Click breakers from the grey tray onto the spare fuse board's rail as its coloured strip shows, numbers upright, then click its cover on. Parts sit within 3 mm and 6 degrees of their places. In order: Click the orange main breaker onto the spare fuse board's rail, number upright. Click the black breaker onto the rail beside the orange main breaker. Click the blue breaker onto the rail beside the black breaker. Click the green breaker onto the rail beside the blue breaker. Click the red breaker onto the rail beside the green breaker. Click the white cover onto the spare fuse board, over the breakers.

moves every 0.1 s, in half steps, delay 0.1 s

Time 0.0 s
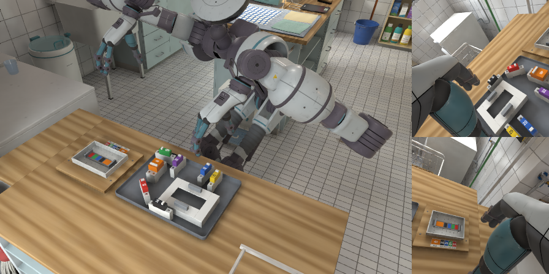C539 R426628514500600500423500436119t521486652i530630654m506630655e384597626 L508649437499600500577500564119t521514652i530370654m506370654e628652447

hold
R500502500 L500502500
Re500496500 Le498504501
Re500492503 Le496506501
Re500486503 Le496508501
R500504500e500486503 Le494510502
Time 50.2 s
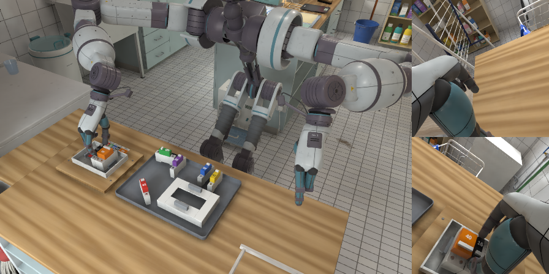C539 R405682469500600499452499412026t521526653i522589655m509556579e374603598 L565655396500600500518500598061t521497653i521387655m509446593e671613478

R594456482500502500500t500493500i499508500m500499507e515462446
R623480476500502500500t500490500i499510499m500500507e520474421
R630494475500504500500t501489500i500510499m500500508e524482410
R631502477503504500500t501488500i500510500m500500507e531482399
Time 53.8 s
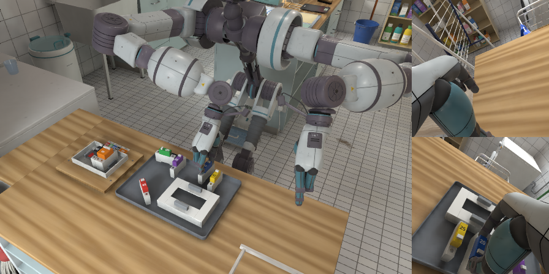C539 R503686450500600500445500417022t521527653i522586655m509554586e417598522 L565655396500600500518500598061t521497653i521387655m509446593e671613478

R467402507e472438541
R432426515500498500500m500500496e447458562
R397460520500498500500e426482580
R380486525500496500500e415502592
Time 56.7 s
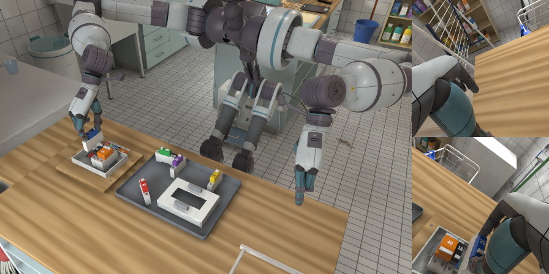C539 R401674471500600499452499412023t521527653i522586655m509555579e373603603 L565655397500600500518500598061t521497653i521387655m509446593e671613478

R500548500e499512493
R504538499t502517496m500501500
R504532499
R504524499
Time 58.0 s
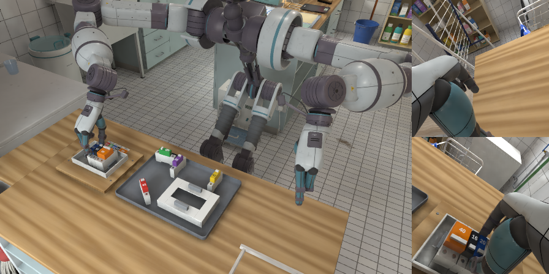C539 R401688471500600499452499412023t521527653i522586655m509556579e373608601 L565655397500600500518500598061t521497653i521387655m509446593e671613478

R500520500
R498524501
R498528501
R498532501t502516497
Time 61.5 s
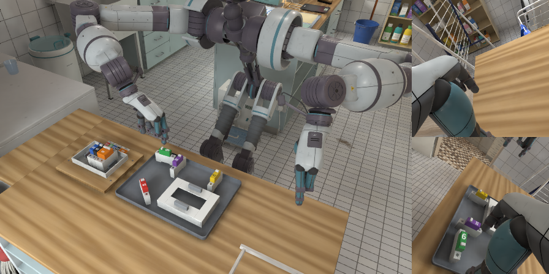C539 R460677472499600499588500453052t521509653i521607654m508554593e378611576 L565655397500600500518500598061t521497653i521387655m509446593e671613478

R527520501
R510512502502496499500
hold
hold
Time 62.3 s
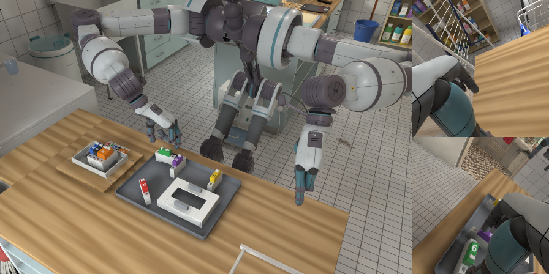C539 R465686473501600500593499464046t521512653i521603654m508554593e379617573 L565655396500600500518500598061t521497653i521387655m509446593e671612478

R500536500t500511500i501489500
R500524500t500510500i501489500
R502510499t500509500i501489500
Rt500509500i501489500
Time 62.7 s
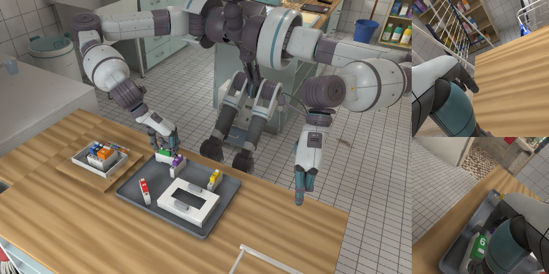C539 R465693473501600500593499464027t521525653i522590654m508554593e379619572 L565655396500600500518500598061t521497653i521387655m509446593e671613478

Rt500501500i500501500
Rt501503499i500496499m500500499
Rt502510498i502490498m500500496
Rt502514497i502484497
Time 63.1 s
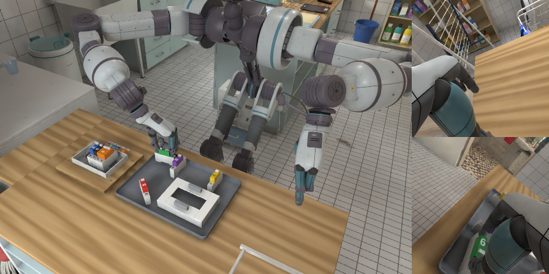C539 R465693473501600500593499464024t521526653i522588655m508554592e379619572 L565655397500600500518500598061t521497653i521387655m509446593e671613478

R500496500m500500496
R500476500t501517497i502484497m500500496
R500450500m500500496
R500414500500504500500i502484496m500500496e498456510
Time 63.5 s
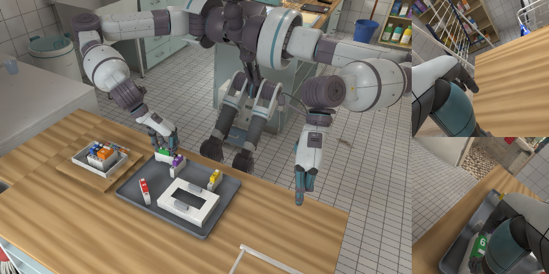C539 R465690473501600500593499464023t521527653i523586655m508554587e379617573 L565655396500600500518500598061t521497653i521387655m509446593e671613478

R494392502500512500500m500500496e498436517
R467402501500536500500
R436432501500560500500m500500496
R410470505502572499500e484458584
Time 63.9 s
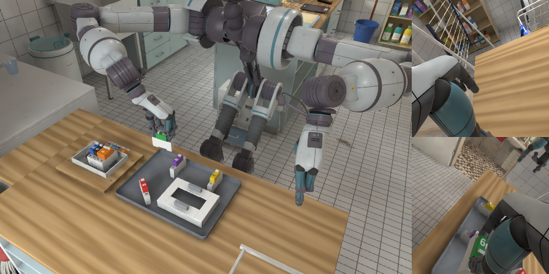C539 R461671473500600499585500448022t521527653i522586655m508554582e377605582 L565655396500600500518500598061t521497653i521387655m509446593e671612478

R398490502500574500500e485466585
R395500502500574500500m500501498e490472576
R396500500498574501500e492478569
R398500502498574501500e496484555
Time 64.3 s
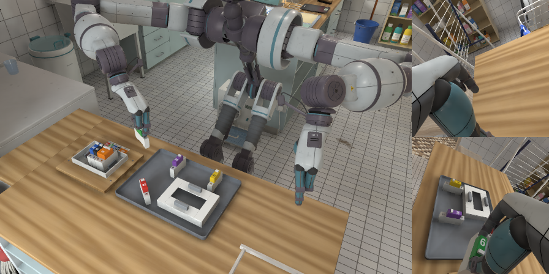C539 R439668473501600500547500412023t521527653i522586655m508555579e375599598 L565655397500600500518500598061t521497653i521387655m509446593e671613478

R398502502498576501500e497488547
R395502502501576502500e498492533
R395502502501576502500e499496521
R396502500500574503500e501496510
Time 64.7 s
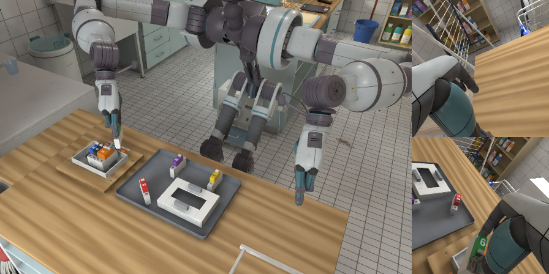C539 R418668474501600500494500400023t521527653i522586655m508555578e374598606 L565655397500600500518500598061t521497653i521387655m509446593e671613478

R401502499500568503500e499498506
R418500501501548504500e500498500
R439502502503526503500
R467502501
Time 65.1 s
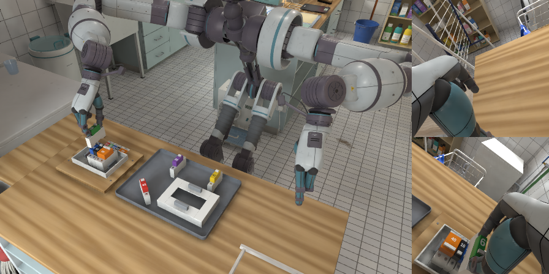C539 R399669474501600500455500411023t521527653i522586655m508555578e374598607 L565655396500600500518500598061t521497653i521387655m509446593e671612478

hold
R502500499500500503500
hold
hold
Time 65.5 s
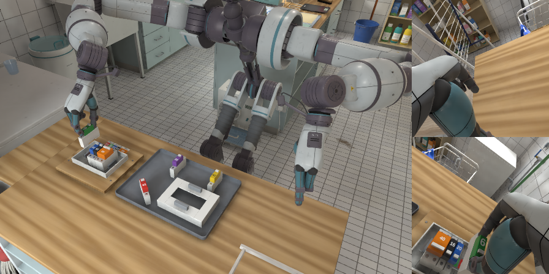C539 R397669474500600500452500412023t521527653i522586655m508555578e374598607 L565655397500600500518500598061t521497653i521387655m509446593e671613478

R499508498500502500500
R499518498498504501500
R500534497
R502544499e499510490
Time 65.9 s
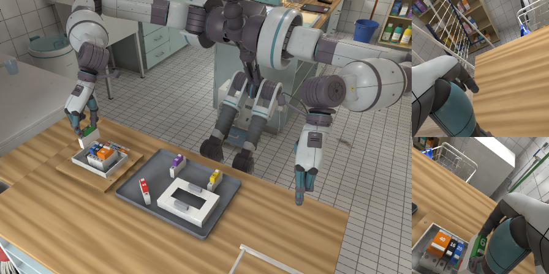C539 R397671473499600500451499413023t521527653i522586655m508555578e374599606 L565655397500600500518500598061t521497653i521387655m509446593e671612478

R500550500
R500546500
R502540499
R503532497
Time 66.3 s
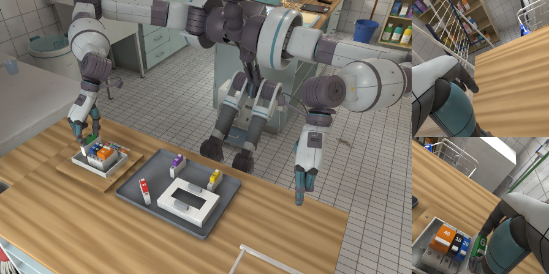C539 R397681473499600500451499413023t521527653i522586655m508555578e373603604 L565655396500600500518500598061t521497653i521387655m509446593e671613478

R504526499
R503524500
R500520500
R500516500
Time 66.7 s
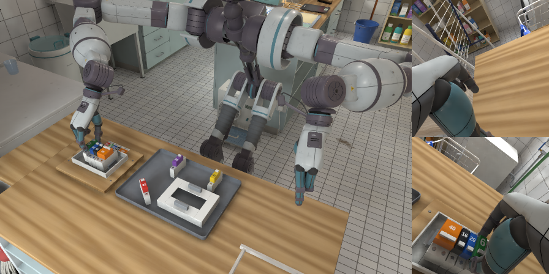C539 R397687473499600500451499413023t521527653i522586655m508555578e373605603 L565655396500600500518500598061t521497653i521387655m509446593e671613478

R500510500
hold
hold
hold
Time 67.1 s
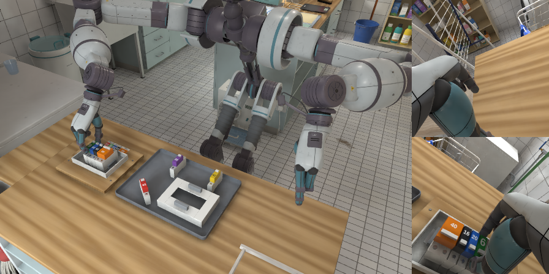C539 R397688473499600499451499413023t521527653i522586654m508555578e373606603 L565655397500600500518500598061t521497653i521387655m509446593e671613478

R500510500
R500514500e500498497
R500518500
R500524500
R498528501
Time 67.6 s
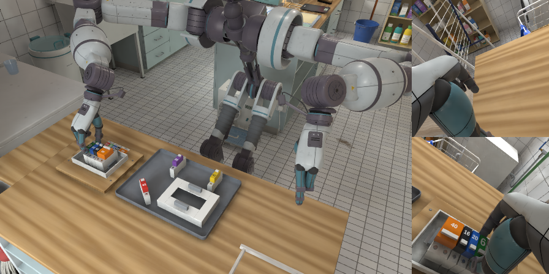C539 R397689473499600499451499413023t521527653i522586654m508555578e373605603 L565655397500600500518500598061t521497653i521387655m509446593e671612478

R498532501
R498532501
R498536501
hold
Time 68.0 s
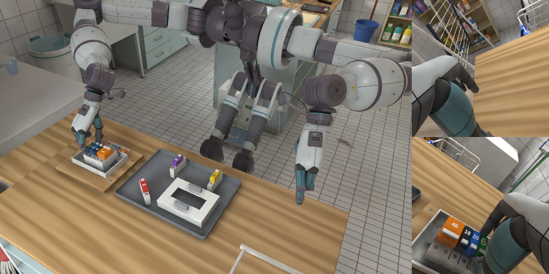C539 R397689473499600499451499413023t520528653i522586654m508555578e373606602 L565655397500600500518500598061t521497653i521387655m509446593e671612478

R498534501
R498522501
R498508501
R498500501
R500494500
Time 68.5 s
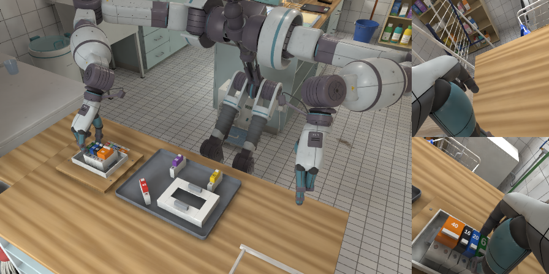C539 R397689473499600500451499413023t520528653i522586654m508555578e373606603 L565655397500600500518500598061t521497653i521387655m509446593e671613478

R500494500
R500494500
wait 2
R500498500t501508499i501492499
Rt500501500i500501500
R500492500t500499500
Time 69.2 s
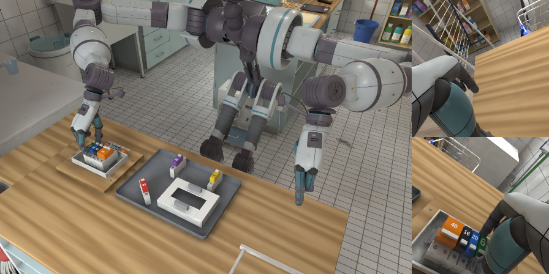C539 R397688473499600500451499413024t521526653i522587655m508555578e373606603 L565655396500600500518500598061t521497653i521387655m509446593e671612478

R500482500e503484500 Le501500502
R500458500i500501500
R509438495500496500500t500499500
R538436474502480499500t500496500i499505500m500499502
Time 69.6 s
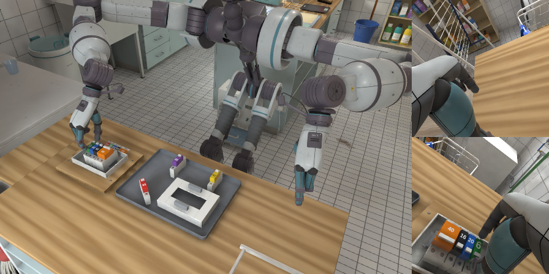C539 R398680472499600499452499412026t521526653i522589655m508555578e373602604 L565655396500600500518500598061t521497653i521387655m509446593e671612478

R569452448503464500500t500492500i499509500m500499507e510470450
R590476427501454502500t500490500i499511500m500499510e514474426
R600494420500452500500t501489500i500512500m500500510e516486416
R604502419500450497500t501490500i500511500m500500507e520494411
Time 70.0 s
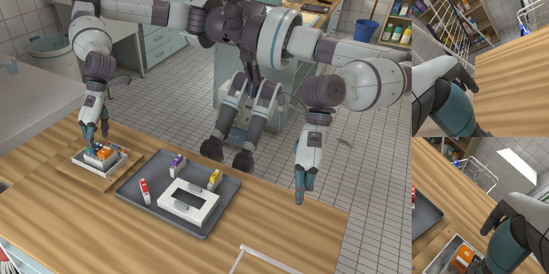C539 R415674459499600500480500402041t521516653i521600655m508554588e376597590 L565655396500600500518500598061t521497653i521387655m509446593e671612478

R602502420500450497500i500507500m500500504e524498407
R602500420499452498500m500500502e529504403
R602502420499452498500m500500502e533508402
R599512422499452498500e534518407
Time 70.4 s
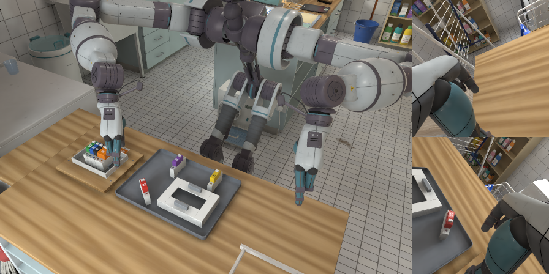C539 R436674443499600500515501401051t521509653i521607655m508554592e382597570 L565655397500600500518500598061t521497653i521387655m509446593e671612478

R590524430499456498500e534534412
R567532447499468498500e529534429
R541530465499482498500
R520520486
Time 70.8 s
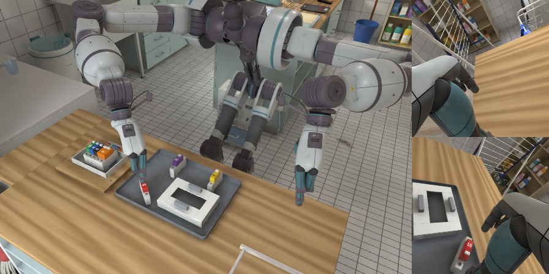C539 R451679431500600500538501408051t521509653i521607655m508554593e389602555 L565655396500600500518500598061t521497653i521387655m509446593e671612478

R506510498
hold
hold
R499522498t500502500i500498500
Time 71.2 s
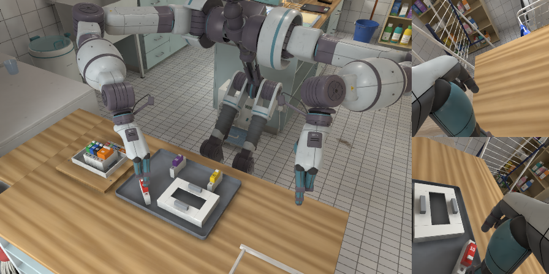C539 R452680431500600500539500408051t521509653i521607655m508554593e389603554 L565655397500600500518500598061t521497653i521387655m509446593e671612478

R497542497t500505500i500495500
R499552498500498500500t500509500i500491500
R499546498t500511500i500490500e502516493
R500536500t500511500i501489500e502508496
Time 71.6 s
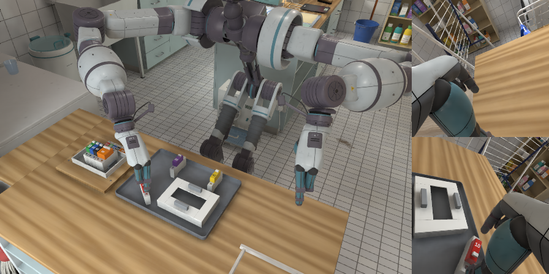C539 R452690430500600500539500408039t521517653i521599655m508554593e389608553 L565655396500600500518500598061t521497653i521387655m509446593e671612478

R500522500t500510500i501489500e502506496
R501512502t500509500i501489500e498508501
Rt500509500i501489500
Rt500509500i500501500
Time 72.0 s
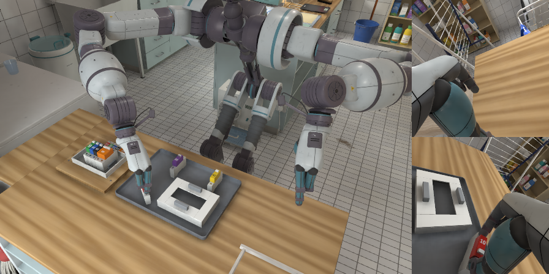C539 R452693430500600500539500408024t521526653i522588655m508554593e389609552 L565655397500600500518500598061t521497653i521387655m509446593e671612478

Rt501503499i501495499m500500499
Rt501509497i501489497m500500496
Rt501512497i502481496
R499496498t501514497i502484496m500500496
R500478500t501516497i502484497m500500496
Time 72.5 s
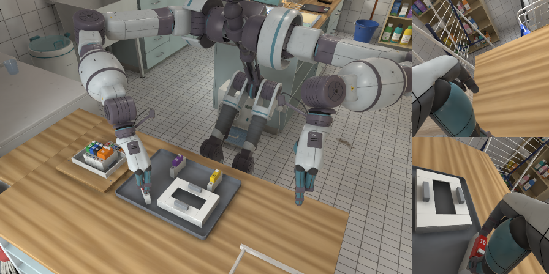C539 R452693430500600500539500408023t521527653i522586654m509554590e389609552 L565655396500600500518500598061t521497653i521387655m509446593e671612478

R500454500m500500496
R500422500500502500500m500500496e499462508
R497402503500504500500m500500496e500448513
R477402519500516500500e491442533
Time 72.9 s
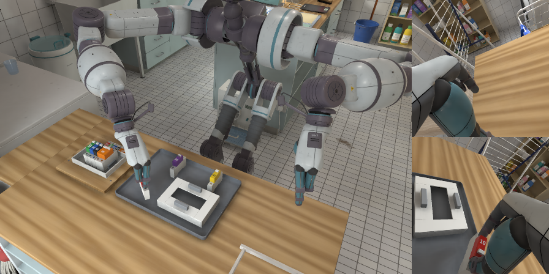C539 R451682430500600499538499408023t521527653i522586655m509554585e389603554 L565655396500600500518500598061t521497653i521387655m509446593e671613478

R451420538500528500500m500500496e481444558
R424456558500538500500e470462577
R410486570500542500500e466476588
R404500575502544499500t502516497m500501498e466486593
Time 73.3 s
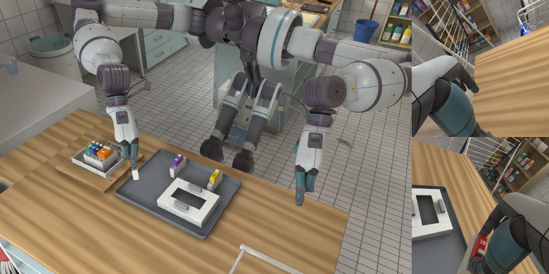C539 R440668439500600499518499402023t521527653i522586655m509554581e383594569 L565655397500600500518500598061t521497653i521387655m509446593e671612478

R404504575502542499500e469494594
R404500572500542500500e473498590
R404502575501542502500e478502586
R404500575501542502500e481504586
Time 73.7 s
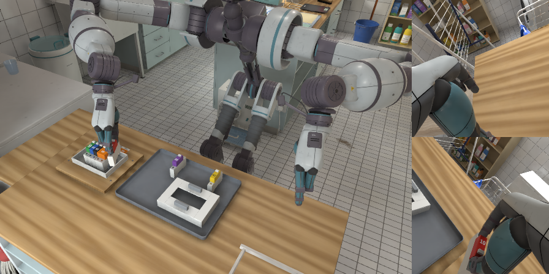C539 R420668455500600499487499401023t521527653i522586655m509555579e377594589 L565655396500600500518500598061t521497653i521387655m509446593e671612478

R404502575503542500500e486504580
R407500570503540500500e489508571
R416500562501534502500e491510567
R437504547501522502500e494510552
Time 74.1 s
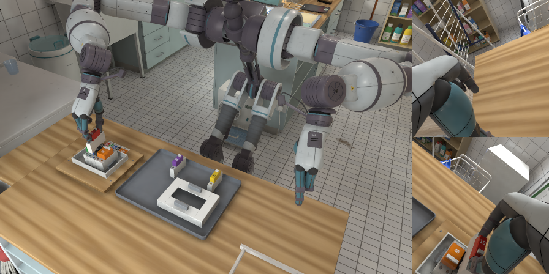C539 R400669470501600499459500409023t521527653i522586655m509555579e374596605 L565655397500600500518500598061t521497653i521387655m509446593e671612478

R457500533501512502500e497506537
R480500517
hold
hold
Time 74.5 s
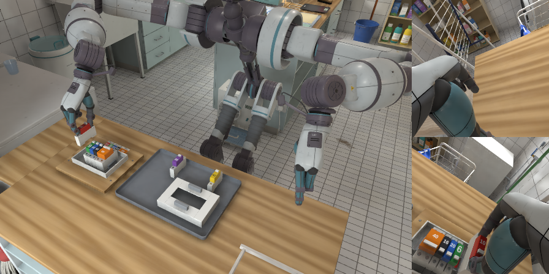C539 R393669476500600499451499413023t521527653i522586655m509555579e374597610 L565655397500600500518500598061t521497653i521387655m509446593e671612478

hold
hold
R497508500501500502500
R497518497
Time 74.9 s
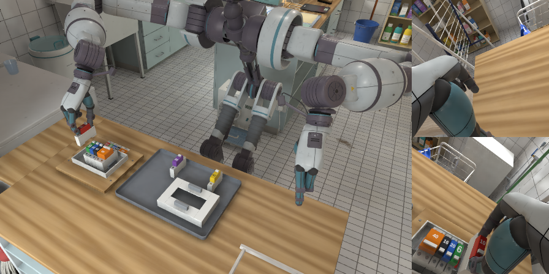C539 R393669476500600500452500413023t521527653i522586655m509555579e374597610 L565655396500600500518500598061t521497653i521387655m509446593e671612478

R497532497
R499544498
R500550500e498516491
R503548500e498514491
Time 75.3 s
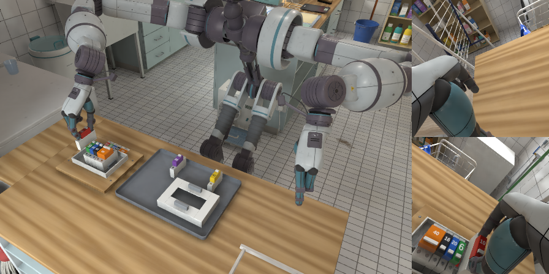C539 R392677475499600500452500413023t521527653i522586655m509555579e374600608 L565655396500600500518500598061t521497653i521387655m509446593e671612478

R504540499e500510487
R504532499
R502526499
R500522500
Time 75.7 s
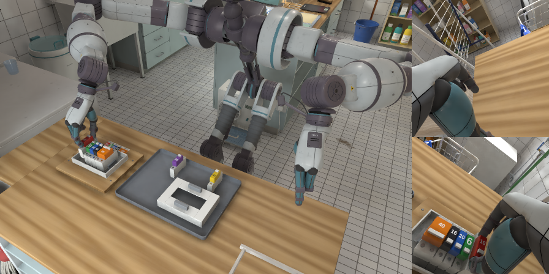C539 R393685475499600500452500412023t521527653i522586655m509555579e373602606 L565655396500600500518500598061t521497653i521387655m509446593e671612478

R500520500
R500516500
R500510500
hold
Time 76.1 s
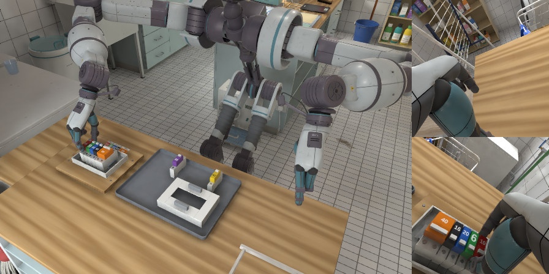C539 R393688475499600500452500412023t521527653i522586655m509555579e373604606 L565655397500600500518500598061t521497653i521387655m509446593e671612478

hold
hold
R500508500
R500514500
R500518500
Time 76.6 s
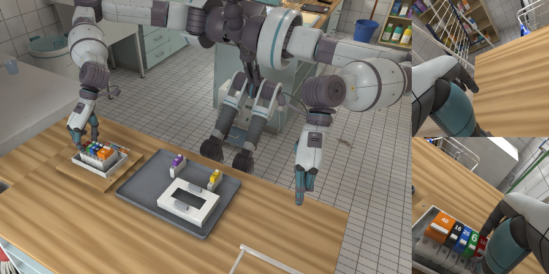C539 R393688475499600500452499412023t521527653i522586655m509555579e373604606 L565655397500600500518500598061t521497653i521387655m509446593e671612478

R498524501
R498528501
R497530503
R498532501
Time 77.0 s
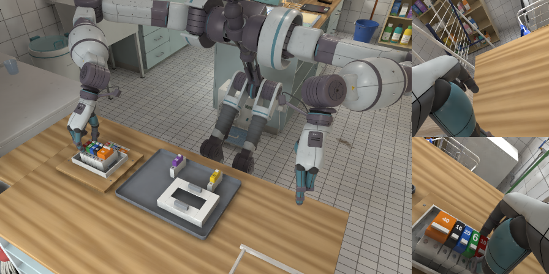C539 R393689475499600499452499412023t521527653i522586655m509555579e373605606 L565655397500600500518500598061t521497653i521387655m509446593e671612478

R498534501
R498536501
R498534501
R498522501e500498500
R498508501
R498500501
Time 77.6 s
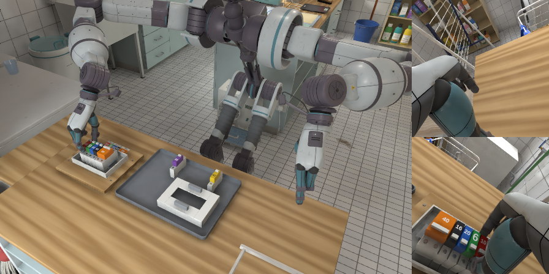C539 R393689475499600500452499413023t521527653i522586655m509555579e373604606 L565655397500600500518500598061t521497653i521387655m509446593e671613478

R498494501
R498492501
hold
R500494500
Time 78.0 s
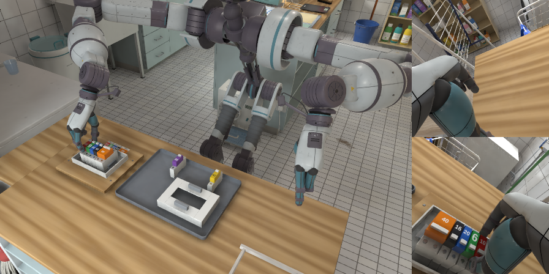C539 R393688475499600500452500412023t522527653i522586655m509555579e373604606 L565655396500600500518500598061t521497653i521387655m509446593e671613478

hold
Rt501512498i502488497
R500498500t500504499i500496499
Rt500499500i500501500
R500492503
R500482503i500501500
R502458499t500499500i500501500
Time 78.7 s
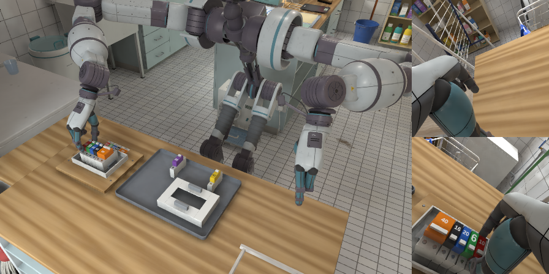C539 R393687475499600500451500413026t521525653i522588655m509555579e373603607 L565655396500600500518500598061t521497653i521387655m509446593e671613478

R511438494t500497500i499502500e504472499
R543438477t500494500i499507500m500499504e508464470
R579454458t500491500i499510500m500500507e513464434
R606478443t500490500i499512500m500500507e517472408
